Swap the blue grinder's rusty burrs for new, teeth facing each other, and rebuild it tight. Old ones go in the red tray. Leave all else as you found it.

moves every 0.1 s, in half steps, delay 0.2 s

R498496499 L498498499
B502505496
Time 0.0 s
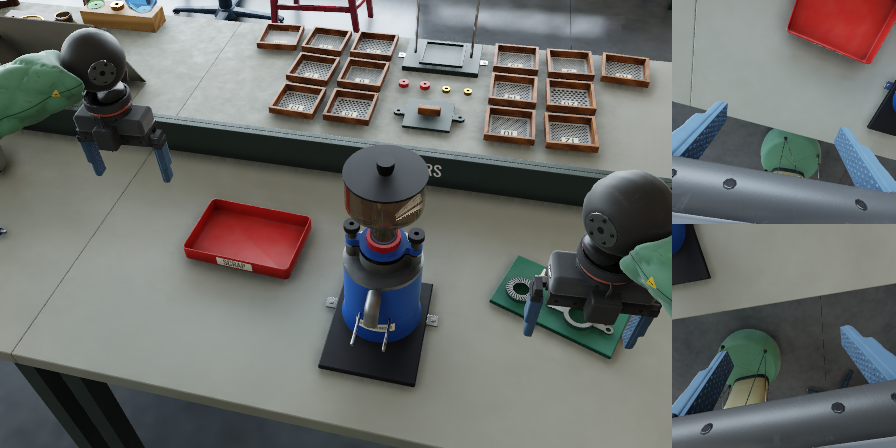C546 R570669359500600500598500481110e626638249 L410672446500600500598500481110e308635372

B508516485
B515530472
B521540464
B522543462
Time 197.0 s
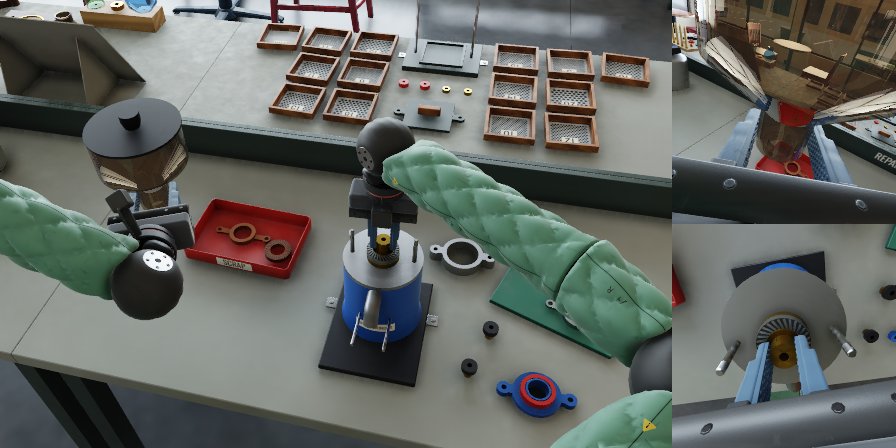C546 R514704431500600500588500452023e584645326 L425661426482516597598500519047e322601391

R498496499500614500500
R498496499500616500500e490488509
R498496499500618500500
R498496499500618500500
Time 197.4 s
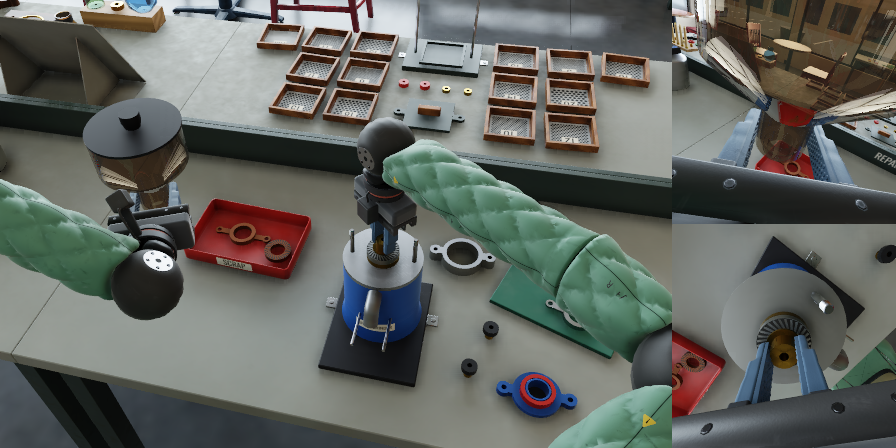C546 R514704431500600500536500407023e583640325 L425661425482516597598500519047e322600391

R498496499500614500500e488486509
R498496499500614500500
R498496499500616500500
R498496499500616500500e486482509
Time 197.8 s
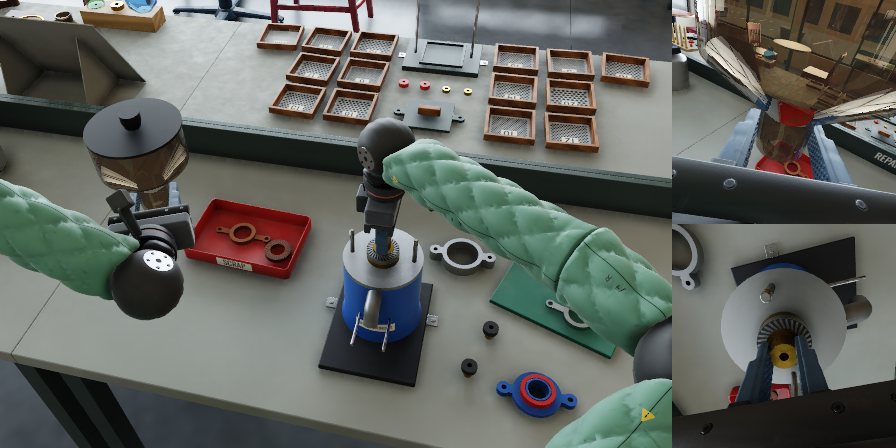C546 R514704431500600500447500415023e582636325 L425661425482516597598500519047e322601391

R498496499500616500500
R498496499500614500500
R498496499500614500500e482480512
R498496499500614500500
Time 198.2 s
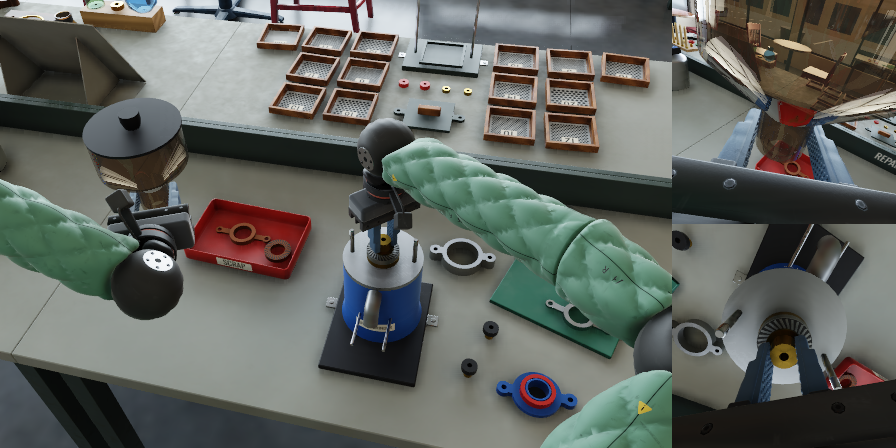C546 R514704431500600500404500472023e580631324 L425661425482516597598500519047e322601391

R498496499500614500500
R498496499500612500500e480478511
R498496499500616500500
R498496499500616500500
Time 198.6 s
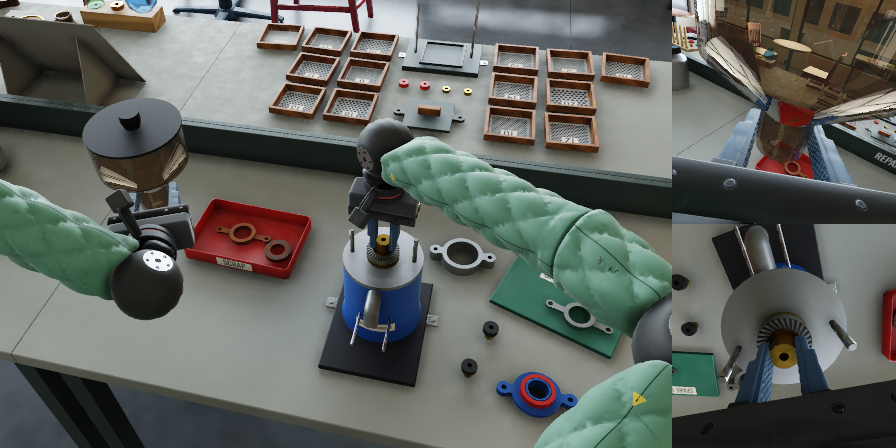C546 R514704431500600500419500559023e578625324 L425661426482516597598500519047e322601391

R498496499500616500500e478476511
R500496498500614500500
R500496498500614500500e474472512
R500496498500614500500
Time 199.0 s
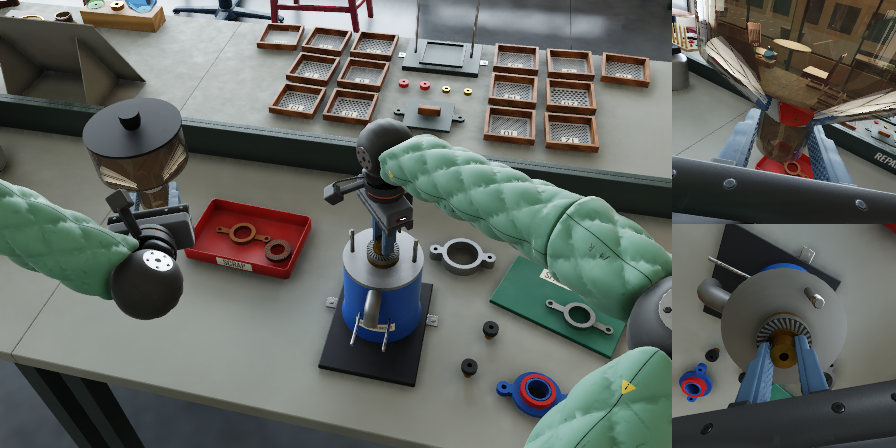C546 R514704431500600500487500599023e574618324 L425661426482516597598500519047e322601391

R500496498500608500500
R500496498500570500500
hold
hold
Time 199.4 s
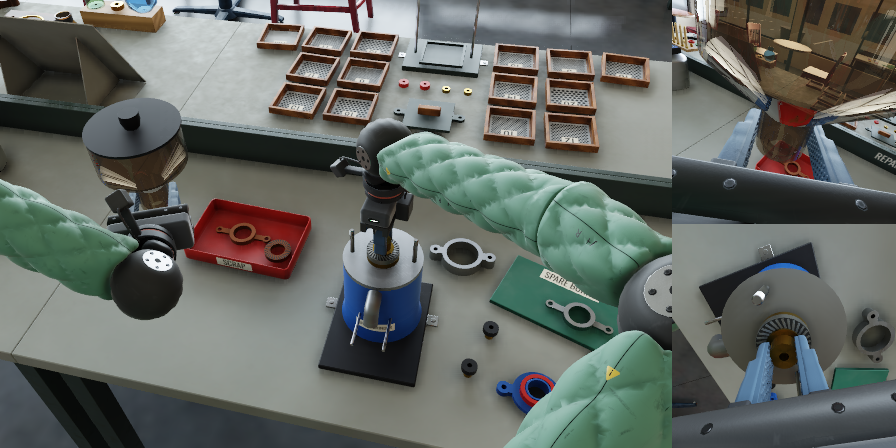C546 R514704431500600500547500588023e570612323 L425661426482516597598500519047e322601391

hold
R500496498500494500512
R500496498500482500500
R500496498500446500500e504524516
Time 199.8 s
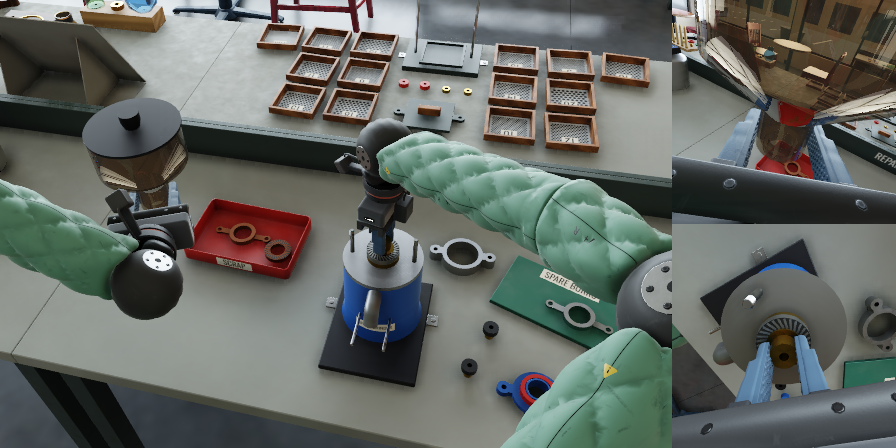C546 R514704431500600500545500589035e570612323 L425661426482516597598500519047e322601391

R500498498500408500500
R500498498500388500500
R500498498500384500500e518548514
R499498496500386500500
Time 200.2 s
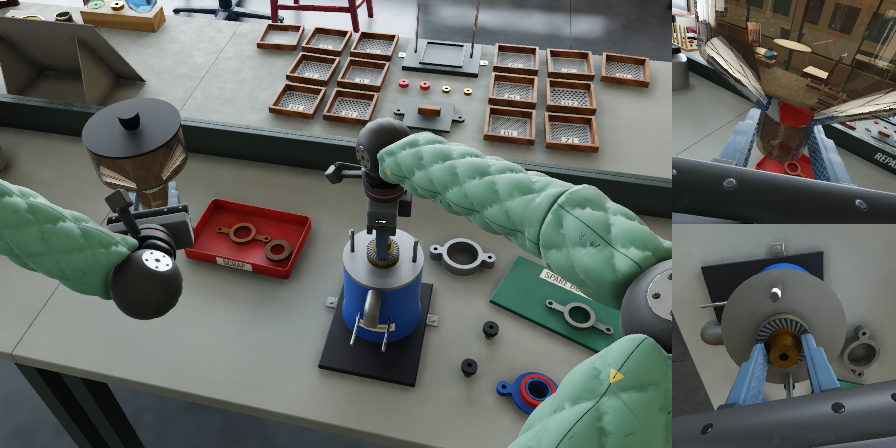C546 R514704431500600500493500600035e574617324 L425661426482516597598500519047e322601391

R499496496500384500500
R499498496500384500500e509540514
R500496498500386500500
R498496499500384500500
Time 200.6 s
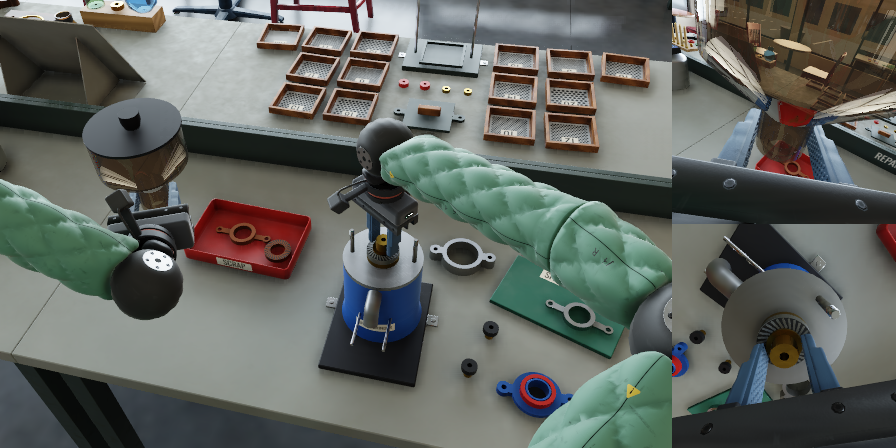C546 R514704431500600500417500555035e577624324 L425661426482516597598500519047e322600391

R500496498500382500500e508538515
R500498498500386500500
R500496498500386500500
R500498498500384500500e503534514
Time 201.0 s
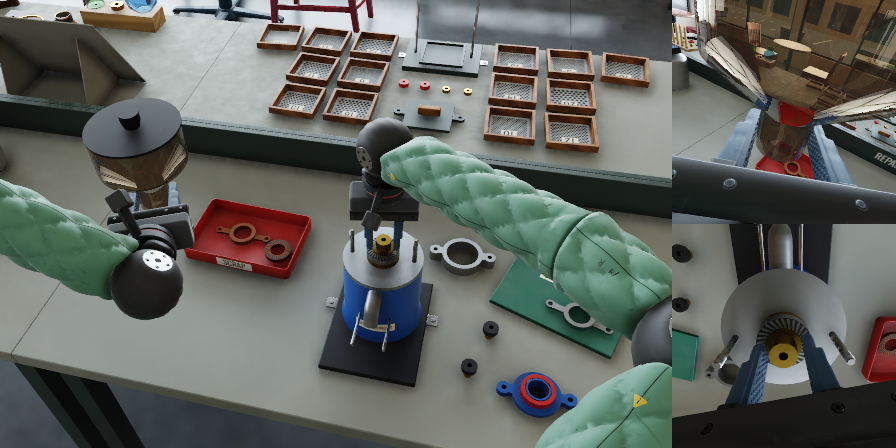C546 R514704431500600500401500487035e580630324 L425661426482516597598500519047e322600391

R500498498500382500500
R498498499500384500500
R500498498500386500500e501530514
R500496498500384500500
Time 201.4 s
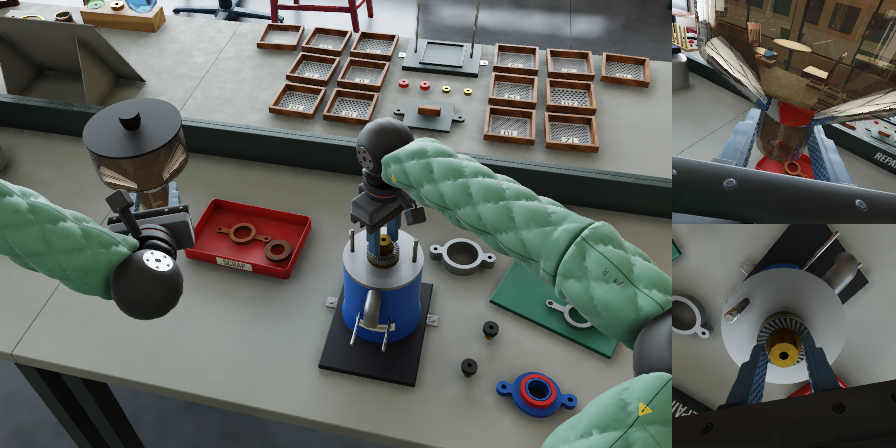C546 R514704431500600500442500418035e582635325 L425661426482516597598500519047e322600391

R500496498500384500500
R500498498500384500500e499526513
R500498498500384500500
R498494499500386500500
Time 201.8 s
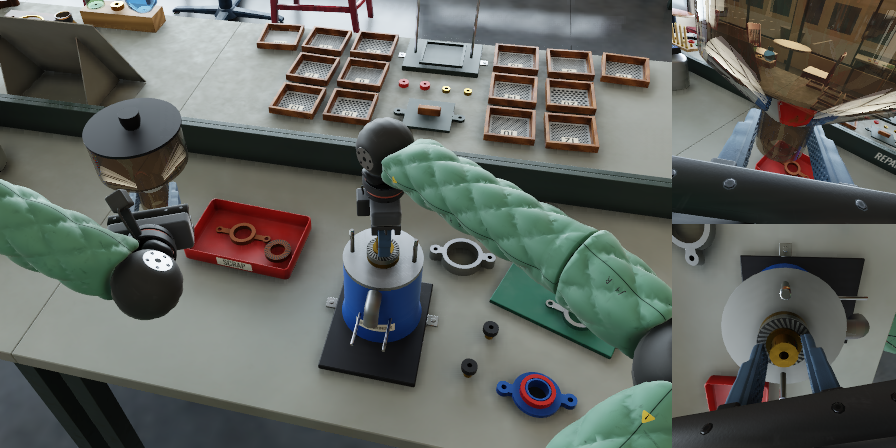C546 R514704431500600500521500402035e583640325 L425661426482516597598500519047e322600391

R498496499500386500500e499526513
R500498498500384500500
R500498498500384500500
R498496499500384500500e497524513
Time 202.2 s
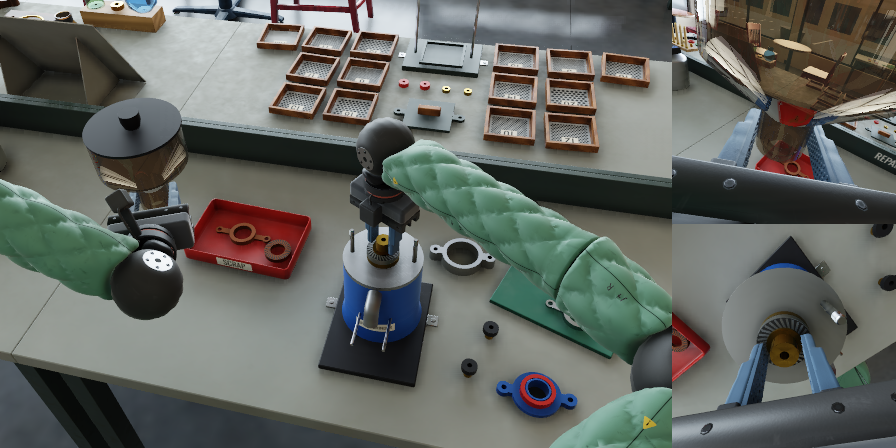C546 R514704431500600500586500448035e584644326 L425661426482516597598500519047e322600391

R498496499500394500500
R500496498500432500500
R499498496
hold
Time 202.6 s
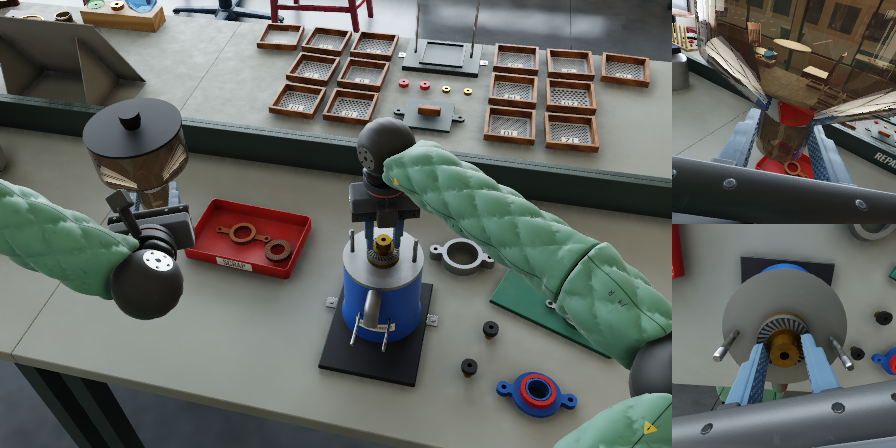C546 R514704431500600500599500516035e585647326 L425661426482516597598500519047e322600391

R498496499500500498500
hold
hold
R500498498500506500465
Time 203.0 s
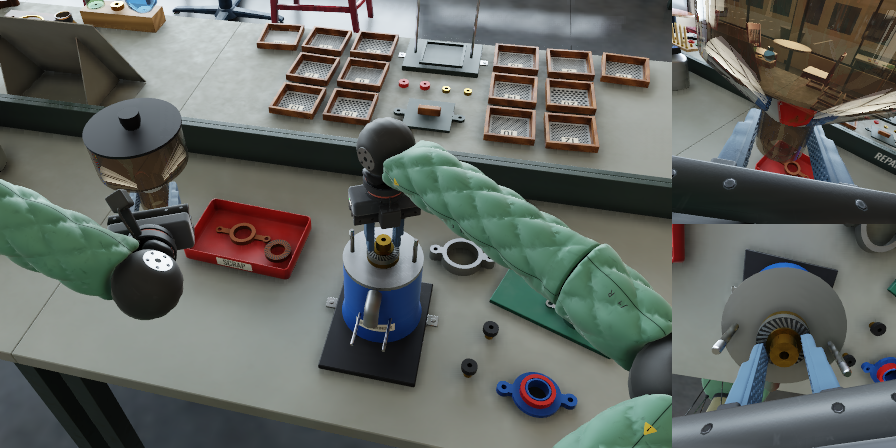C546 R513704431500600500598500518035e584647326 L425661425482516597598500519047e322600391

R500496498500518500500
R500496498500550500500
R500496498502584500500e493490506
R498496499502602500500
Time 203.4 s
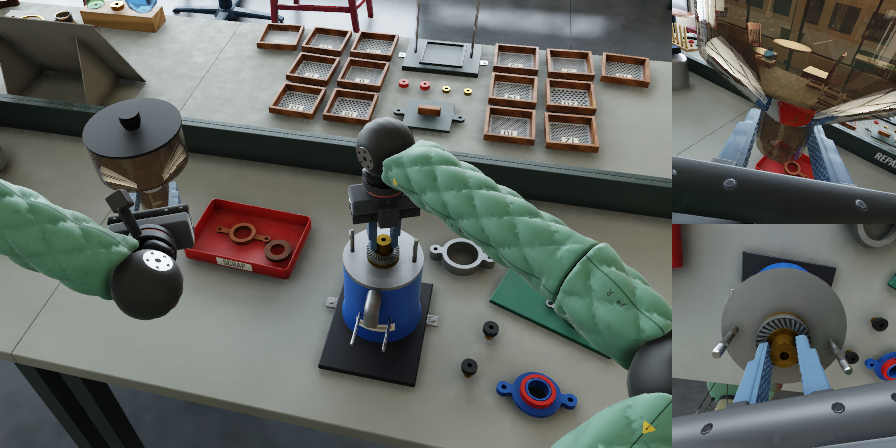C546 R514704431500600500600500502024e584647326 L425661426482516597598500519047e322600391

R498496499500608500500
R498496499500608500500e490488509
R498496499500606500500
R498496499500604500500
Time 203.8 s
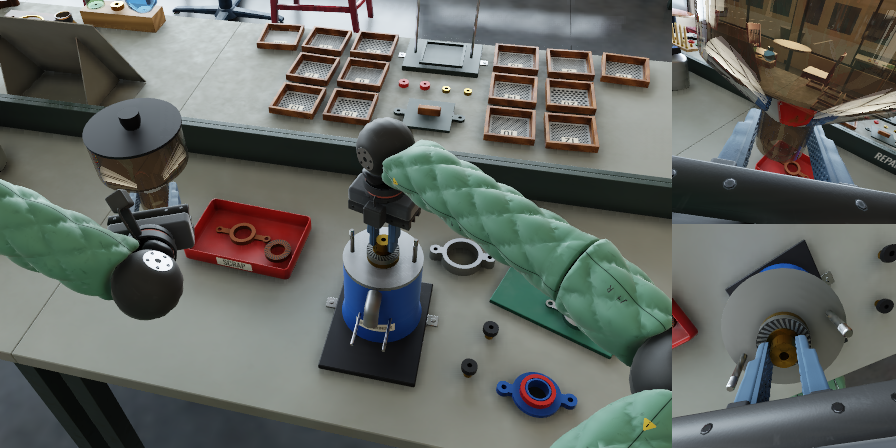C546 R514704431500600500575500433024e583643326 L425661425482516597598500519047e322600391

R498496499500608500500e490488509
R498496499500606500500
R498496499500608500500
R498496499500606500500e490488509
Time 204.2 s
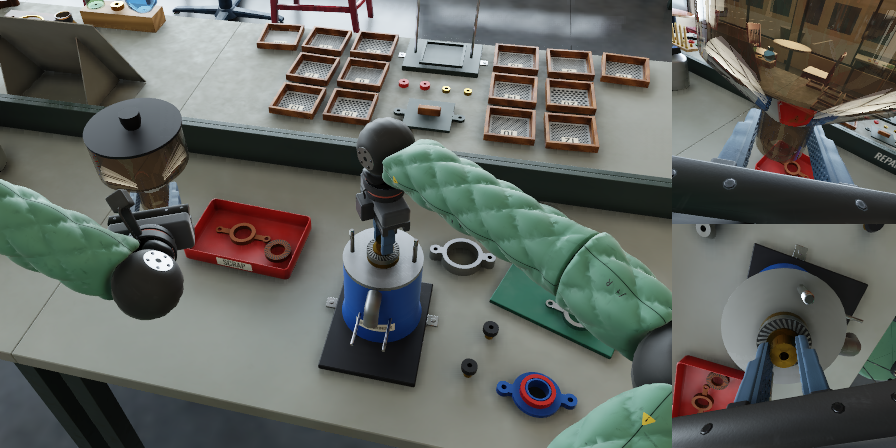C546 R514704431500600500500500400024e583639325 L425661425482516597598500519047e322600391

R498496499500606500500
R498496499500606500500e488484509
R498496499500608500500
R498496499500608500500
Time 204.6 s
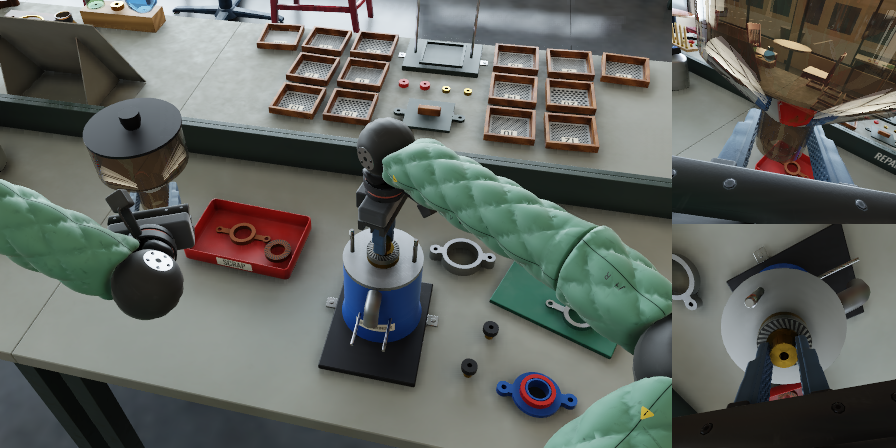C546 R514704431500600500431500427024e582635325 L425661425482516597598500519047e322600391

R498496499500606500500e486484509
R498496499500608500500
R498496499500602500500
R498496499500586500500e484486512
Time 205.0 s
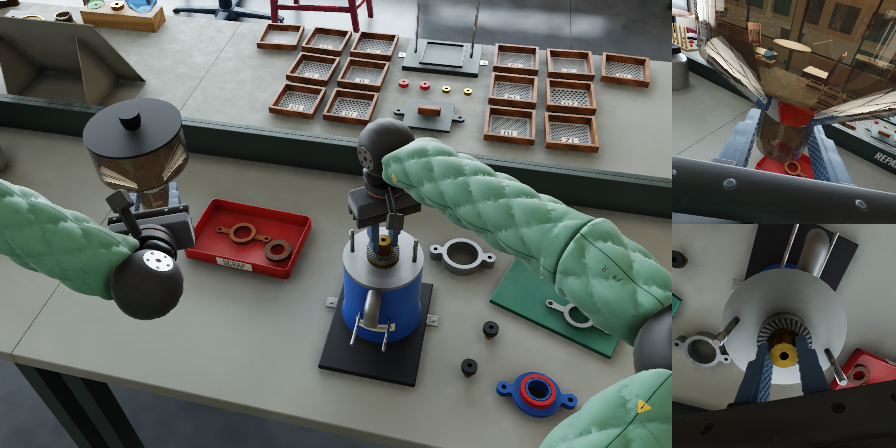C546 R514704431500600500401500485024e580630324 L425661425482516597598500519047e322600391

R498496499500566500500
R498496499500556500500
R498496499500554500500
R500496498500554500500
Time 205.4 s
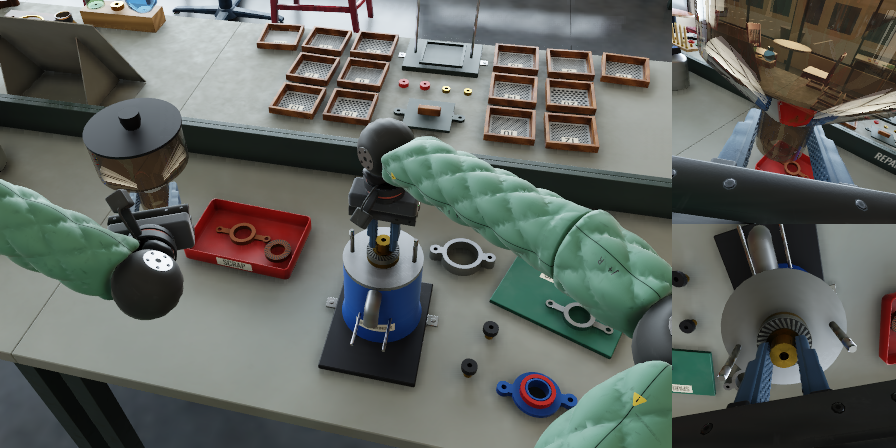C546 R514704431500600500407500537024e578626324 L425661425482516597598500519047e322601391

R500496498500554500500e486490511
R500496498500554500500
R498496499500552500500
R498496499500554498500
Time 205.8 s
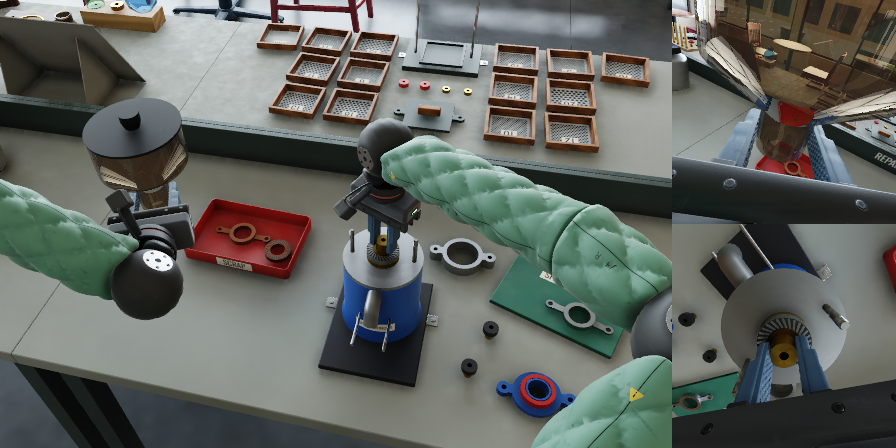C546 R514704431499600500431500573024e577623324 L425661425482516597598500519047e322600391

R498496499500554500500
R498496499500554500500
R500496498500492500500
hold
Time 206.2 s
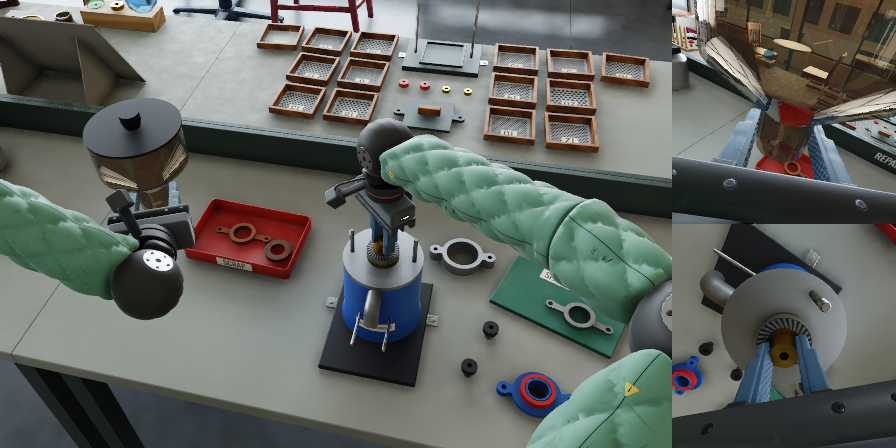C546 R514704431500600500460500592025e576621324 L425661425482516597598500519047e322600391

hold
hold
hold
R500496498500512500500
R500496498500524500500
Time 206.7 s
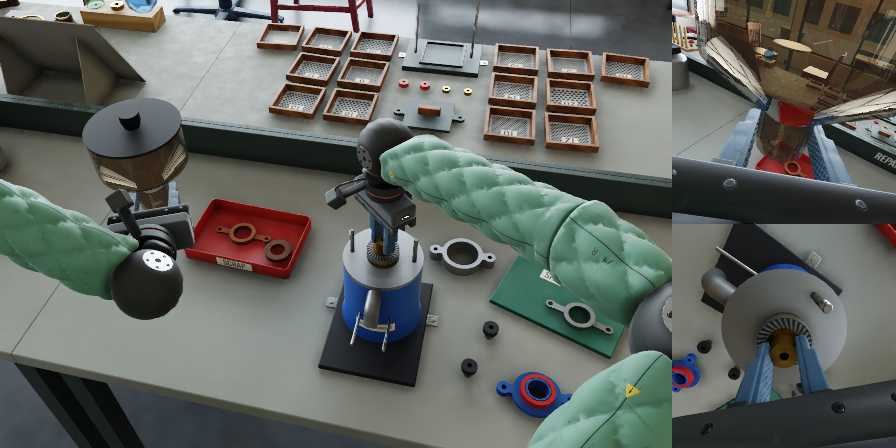C546 R514704431500600500447500585024e576622324 L425661426482516597598500519047e322600391

R500498498500534500500e488494511
R500498498500534500500
R498496499500522498500
R500496498
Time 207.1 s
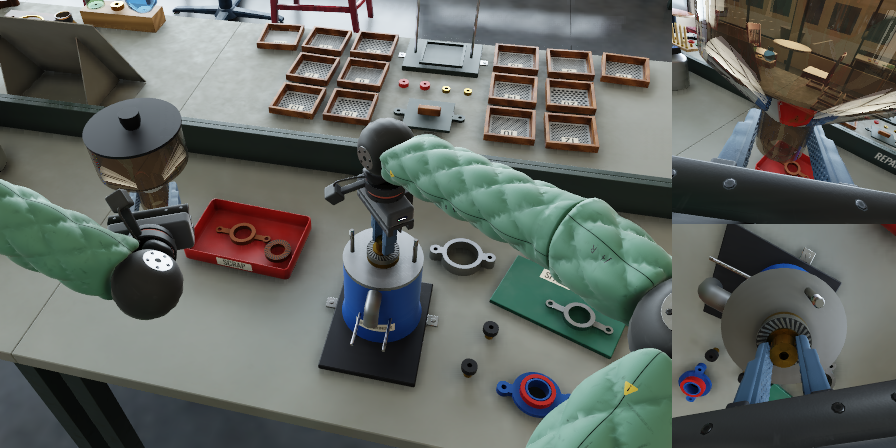C546 R514704431500600500465500594025e575620324 L425661425482516597598500519047e322600391

hold
hold
R500496498500496500510
R500496498500484500500
R500496498500450500500
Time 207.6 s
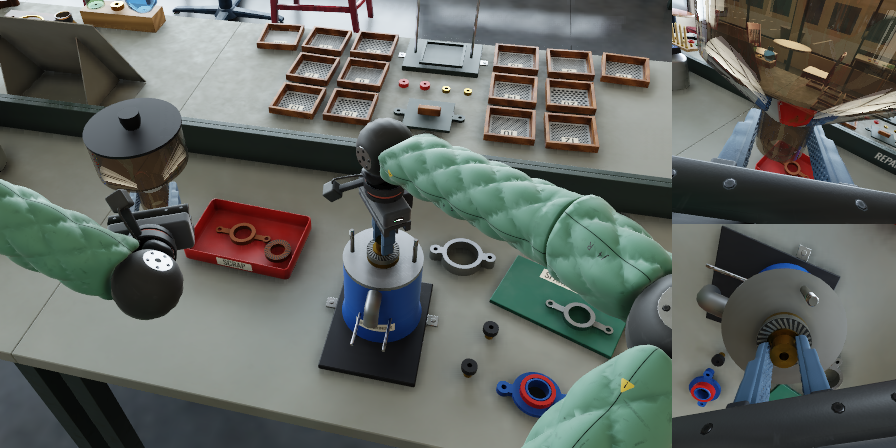C546 R514704431500600500467500594025e575620324 L425661426482516597598500519047e322600391

R500498498500414500500
R500498498502398500500e509536512
R500498498502392500500
R500496498500392500500
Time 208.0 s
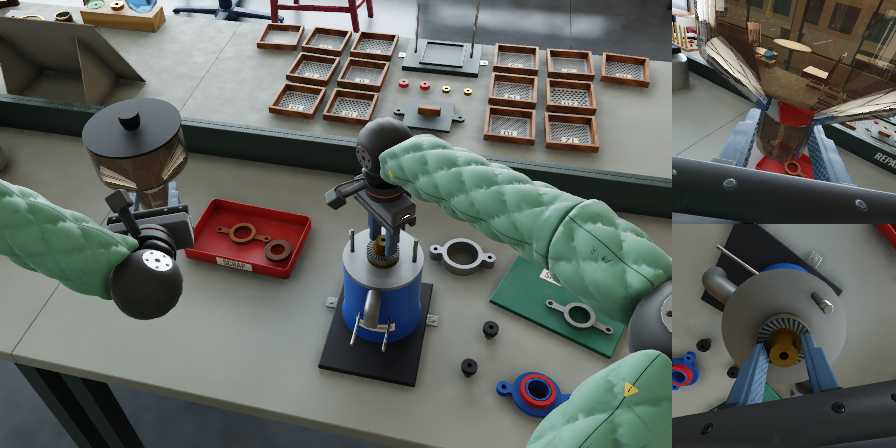C546 R514704431500600500425500566035e577624324 L425661426482516597598500519047e322601391

R500496498500392500500e507536513
R500498498500392500500
R498496499500402500500
R498498499500436500500
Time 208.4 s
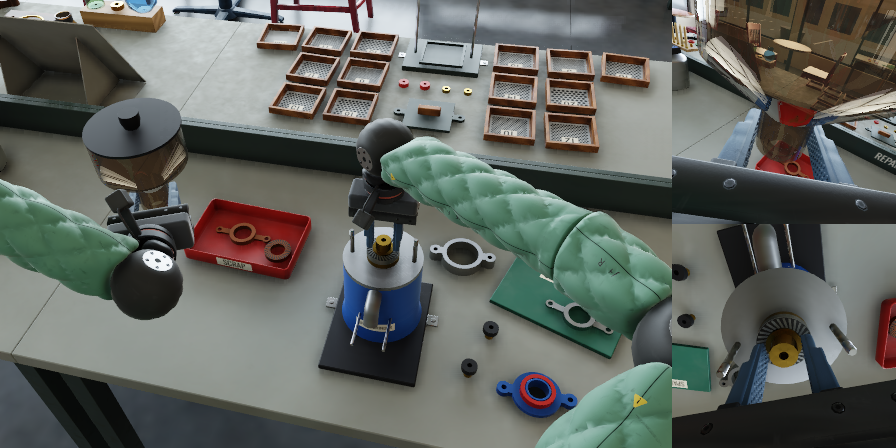C546 R514704431500600500400500496035e580630324 L425661426482516597598500519047e322600391

R500496498500476500500
hold
R499498496500500500500
R498498499500500500465
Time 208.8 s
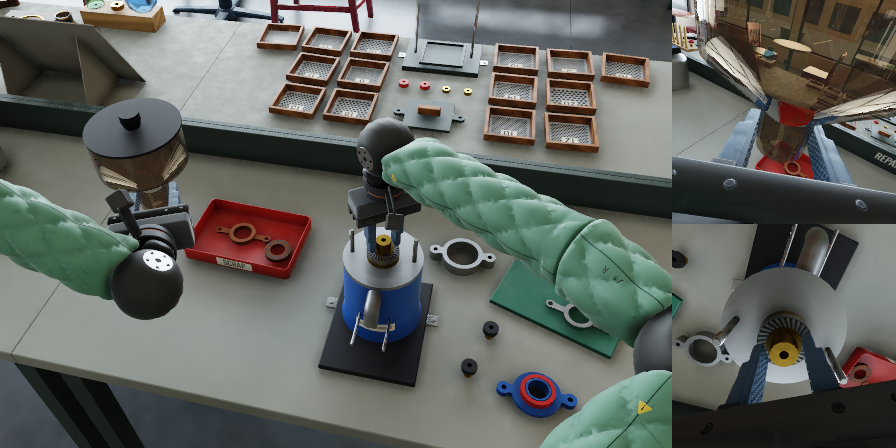C546 R514704431500600500405500467035e581632324 L425661426482516597598500519047e322600391

R498498499500506500500
R500496498500512500500e492500510
R500496498500514500500
R500496498500518500500
R500496498500532500500
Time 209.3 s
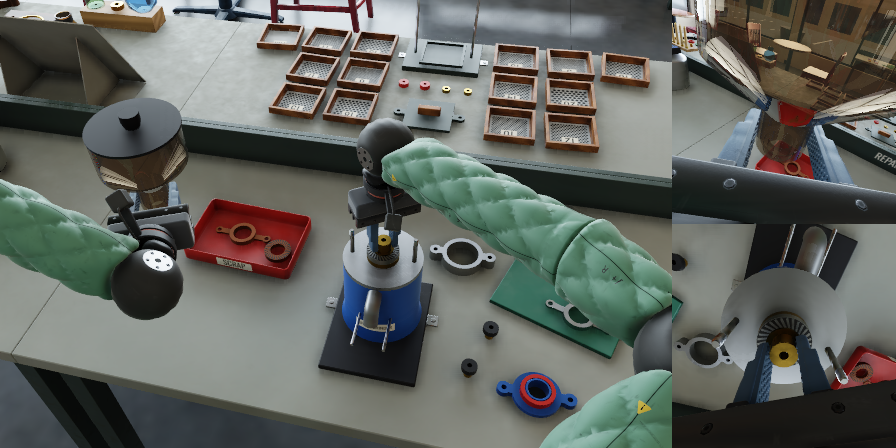C546 R514704431500600500404500473025e580631324 L425661426482516597598500519047e322601391

R500496498500544500500
R500496498500538500500
R500496498502528500500
R500496498502518500500
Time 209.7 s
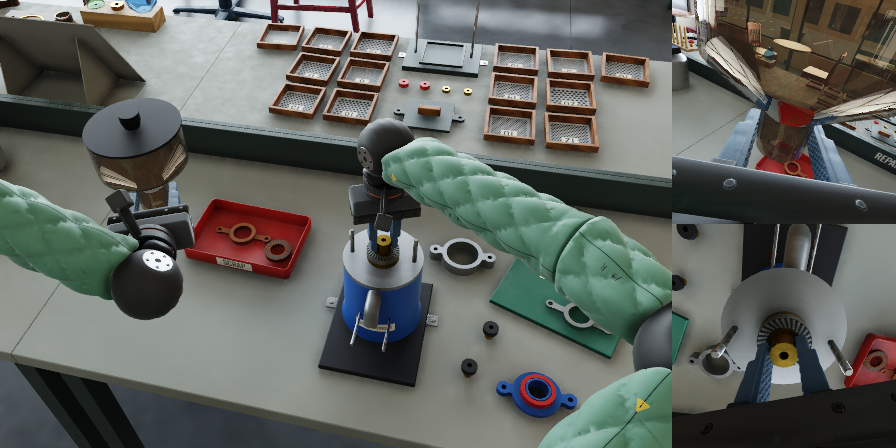C546 R514704431500600500400500498023e580630324 L425661426482516597598500519047e322601391

R500496498500518500500
R500496498500498500500
hold
hold
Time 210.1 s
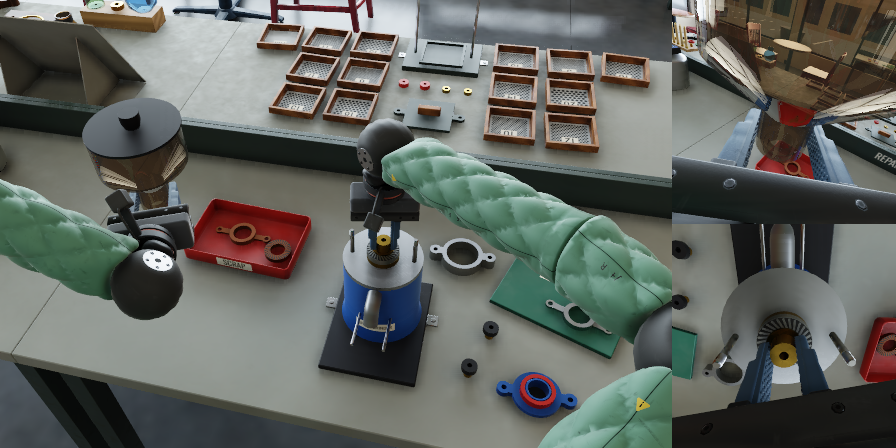C546 R514704431500600500400500506023e580630324 L425661426482516597598500519047e322601391

hold
hold
R500496498500510500500
R500496498500522500500
R500496498500532500500
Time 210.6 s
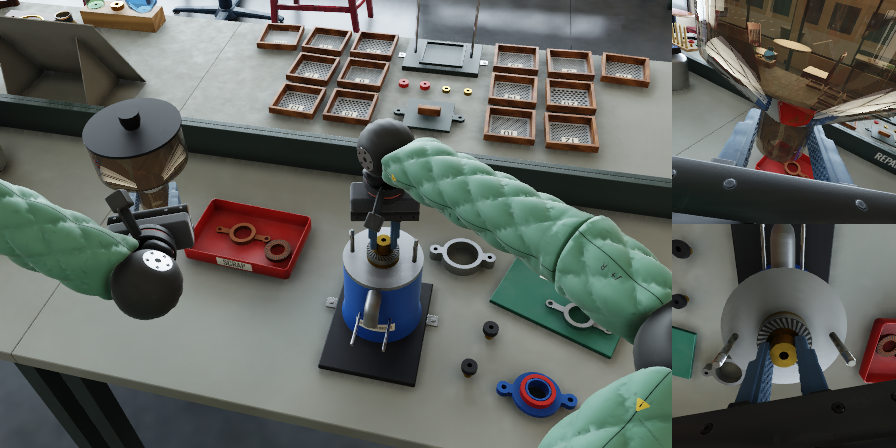C546 R514704431500600500400500505023e580630324 L425661426482516597598500519047e322601391

R500496498500534500500
R500498498500524500500
hold
R500498498500506500500
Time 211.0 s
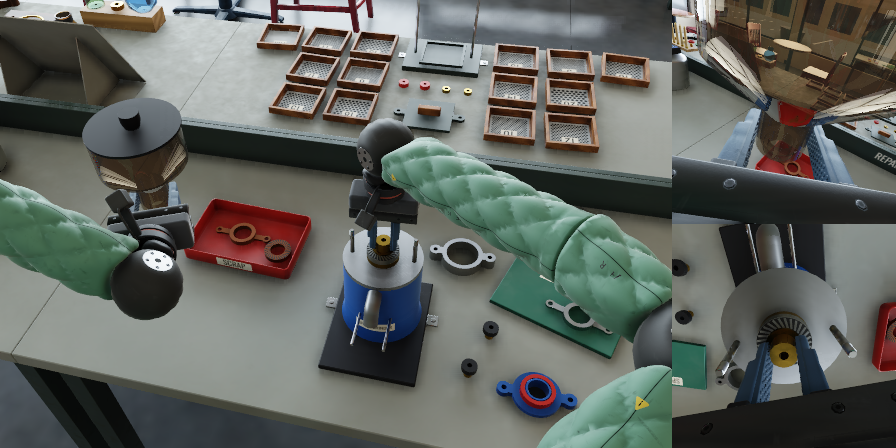C546 R514704431500600500403500522024e580629324 L425661426482516597598500519047e322601391

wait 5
R501498496
hold
hold
R500496498500500500500
hold
hold
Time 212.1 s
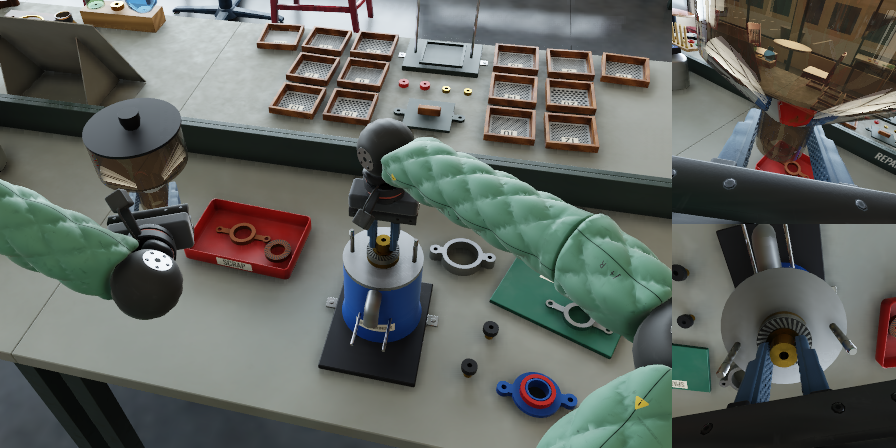C546 R514704431500600500403500523024e580629324 L425661426482516597598500519047e321601391

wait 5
R500498498500500500518
hold
hold
hold
R500492498
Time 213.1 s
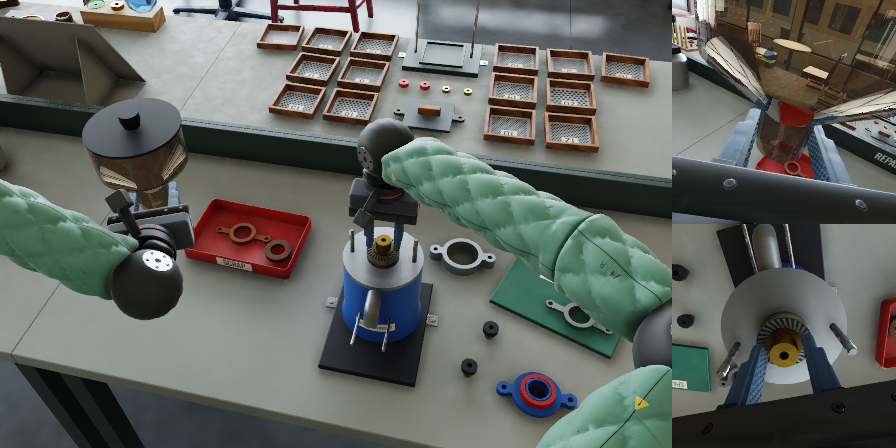C546 R514704431500600500403500523042e580629324 L425661426482516597598500519047e322601391

R499472496502504500500
R499450496502502500500
R501430498500492500500
R509426504500482500500
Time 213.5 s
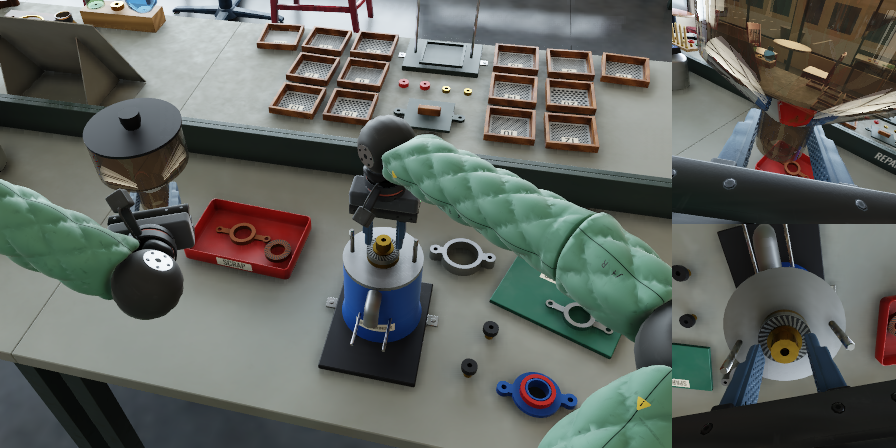C546 R514700431500600501403500525042e580627323 L425661426482516597598500519047e322601391

R525446519500472500500
R545468533500462500500
R566490546500456500500e492524527
R581498555500452500540e492530529
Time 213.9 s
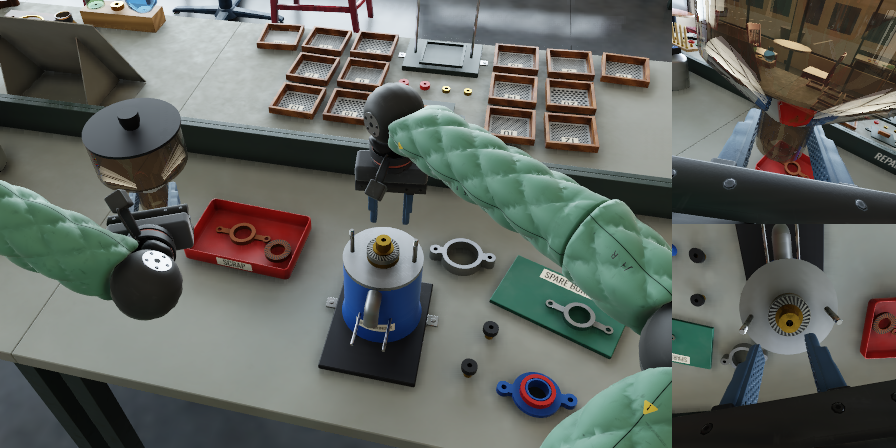C546 R520689436500600501400500502042e579626323 L425661426482516597598500519047e322601391

R585502558500450498540e489534533
R585508558500450498540e486538538
R583522557502446500540e487544540
R573540551502444500534
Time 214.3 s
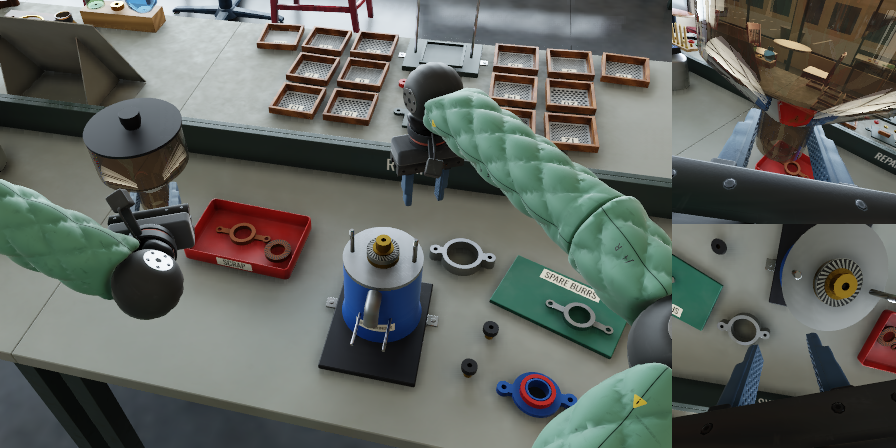C546 R538690449500600500406500467078e578631327 L425661426482516597598500519047e322600391

R561564541502442500500
R547584532501442498500
R532594521501448498500
R524596517500450500500
